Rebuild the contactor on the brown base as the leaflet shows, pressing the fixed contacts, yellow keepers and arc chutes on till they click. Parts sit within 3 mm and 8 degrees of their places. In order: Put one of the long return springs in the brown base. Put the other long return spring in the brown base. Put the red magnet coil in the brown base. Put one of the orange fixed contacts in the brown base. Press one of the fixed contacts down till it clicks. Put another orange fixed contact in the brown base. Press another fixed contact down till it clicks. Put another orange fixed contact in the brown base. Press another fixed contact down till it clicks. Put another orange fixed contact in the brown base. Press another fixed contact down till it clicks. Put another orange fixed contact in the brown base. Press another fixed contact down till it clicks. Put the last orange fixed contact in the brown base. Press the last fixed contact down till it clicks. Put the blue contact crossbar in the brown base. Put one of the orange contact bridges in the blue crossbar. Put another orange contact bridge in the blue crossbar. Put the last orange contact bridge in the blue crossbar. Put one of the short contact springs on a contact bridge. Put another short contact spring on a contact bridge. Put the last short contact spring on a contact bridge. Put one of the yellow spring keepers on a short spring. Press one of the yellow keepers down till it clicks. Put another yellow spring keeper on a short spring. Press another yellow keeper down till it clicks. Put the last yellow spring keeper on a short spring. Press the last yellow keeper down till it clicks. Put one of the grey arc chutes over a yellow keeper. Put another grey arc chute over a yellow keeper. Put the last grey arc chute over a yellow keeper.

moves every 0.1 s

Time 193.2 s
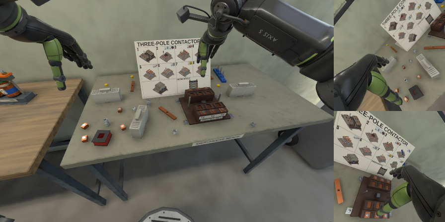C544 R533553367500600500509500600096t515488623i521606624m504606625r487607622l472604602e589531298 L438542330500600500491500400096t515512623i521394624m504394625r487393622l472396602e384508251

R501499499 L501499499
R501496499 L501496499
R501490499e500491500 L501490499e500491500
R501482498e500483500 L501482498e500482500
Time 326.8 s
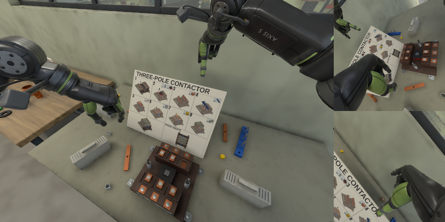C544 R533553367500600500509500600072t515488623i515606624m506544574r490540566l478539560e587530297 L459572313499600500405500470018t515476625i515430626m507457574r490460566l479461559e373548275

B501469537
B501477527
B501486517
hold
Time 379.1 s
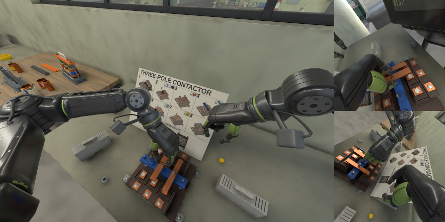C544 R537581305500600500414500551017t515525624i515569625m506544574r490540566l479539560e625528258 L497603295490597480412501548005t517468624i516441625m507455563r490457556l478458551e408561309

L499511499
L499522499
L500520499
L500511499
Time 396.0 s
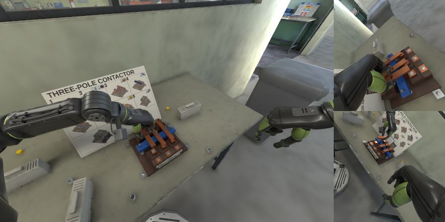C544 R576581302500600500414500551018t515524624i515570625m506544574r490540566l479539560e635551229 L480603323502600501418502443005t515467624i515439625m506455563r490457556l478458551e386565290

L500511499
L500523499
L500520499
L500511499
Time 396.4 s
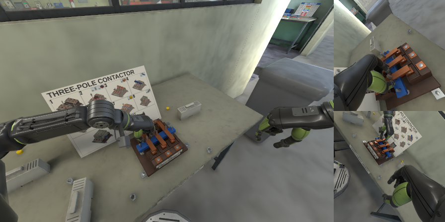C544 R576581302500600500414500551018t515524624i515570625m506544574r490540566l479539560e635551229 L480610322502600501418502443005t515467624i516439625m506455563r490457556l478458551e386568289

hold
hold
hold
L500499500t501492498i501508498
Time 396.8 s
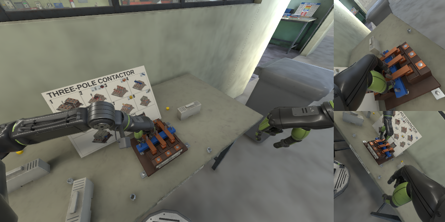C544 R576581302500600500414500551018t515524624i515570625m506544574r490540566l479539560e635551229 L480611323502600501418502443005t515467624i516439625m506455563r490457556l478458551e386569289

Lt501500500i500501500
Lt500502500i500498500
Lt500503500i500496500
L499499499t500507500i500492500m500500502r500501502l500501501
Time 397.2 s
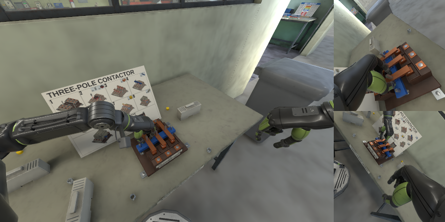C544 R576581302500600500414500551018t515524624i515570625m506544574r490540566l479539560e635551229 L481611323502600501418502443010t515471624i516436625m506455563r490457556l478458551e386569289

Lt500507500i499494500m500499504r501503503l501503503
Lt500504500m500501504r500502506l501502505
Li500499500m500501505r500501504
Ll500500502
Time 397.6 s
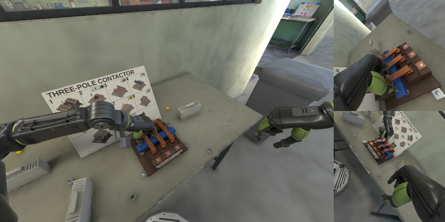C544 R576581302500600500414500551018t515524624i515570625m506544574r490540566l479539560e635551229 L480611323502600501418502443018t514476624i515431625m507456568r490460562l479461556e386569289

Lr500500502l500500502
L499492499m500500502r500500502
L499480499m500500502r500500502l500500502
L510475499499500499500m500500502r500500502
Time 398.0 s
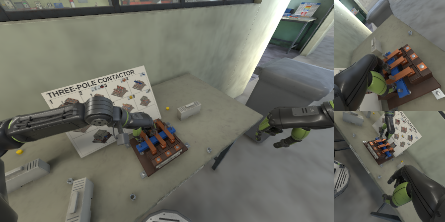C544 R576581302500600500414500551018t515524624i515570625m506544574r490540566l479539560e635551229 L481606323502600501418502443018t514476624i515431625m507456571r490460564l478461558e386567289

L528478499498500499500m500500502r500500502l500500502
L543485500497501499500m500500502r500500502e535498536
L551494500496501498500l501500501e542502536
L554500500496501497500m500500502e548504533
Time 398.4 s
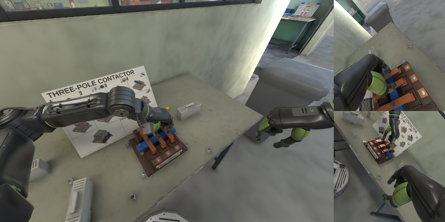C544 R576581302500600500414500551018t515524624i515570625m506544574r490540566l479539560e635551229 L501601323505600495417501444018t514476624i515431625m507456573r490460566l479461560e400566303

L554504500496501497500
L552508499496501497500
L551513499496501497500
L550517499496501497500
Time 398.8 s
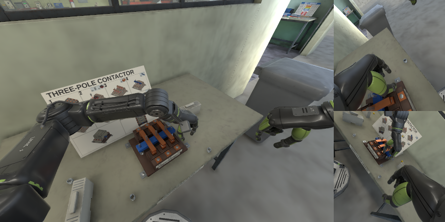C544 R576581302500600500414500551018t515524624i515570625m506544574r490540566l479539560e635551229 L524606322508599488416500445018t514476624i515431625m507456574r490460566l479461560e421570313

L550521499496501497500
L547522500496501497500
L543522500496501497500
L534518500498500497500
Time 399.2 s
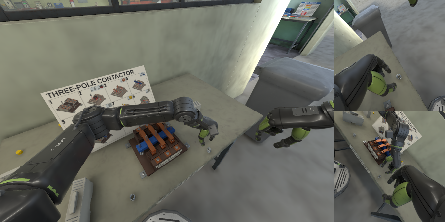C544 R576581302500600500414500551018t515524624i515570625m506544574r490540566l479539560e634551229 L545615322511598481416499446018t514476624i515431625m507456574r490460566l479461560e440577315

L522514499499500498500e519507498
L511510499
hold
L499500500500500499500
